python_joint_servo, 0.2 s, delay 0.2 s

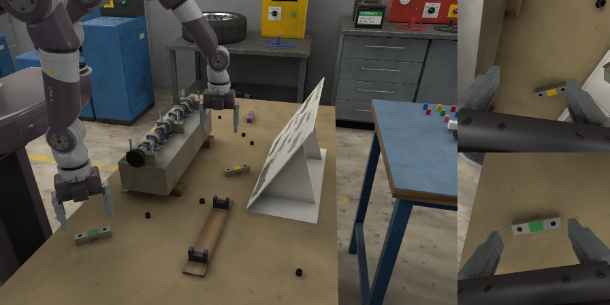R joints -13 24 54 110 1 -9 66, 270 -137 66, 1 0 -100, 81 59 0, 94. L joints 15 43 28 77 0 33 -96, 483 305 126, 0 0 -100, 99 15 0, 94. Torso joints 795. Base. Camera 763 -715 627, -21 85 -49, 97 24 0
right.servo_j([-0.234, 0.423, 0.949, 1.921, 0.019, -0.150, 1.151])
right.gripper.move(0.094)
left.servo_j([0.259, 0.748, 0.482, 1.337, -0.007, 0.577, -1.670])
left.gripper.move(0.094)
torso.move(0.795)
base.move(0.000, 0.000, 0.000)

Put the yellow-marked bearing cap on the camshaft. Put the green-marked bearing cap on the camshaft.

right.servo_j([-0.234, 0.416, 0.955, 1.929, -0.004, -0.161, 1.174])
left.servo_j([0.259, 0.738, 0.487, 1.349, -0.007, 0.567, -1.671])
base.move(0.002, 0.000, 0.000)
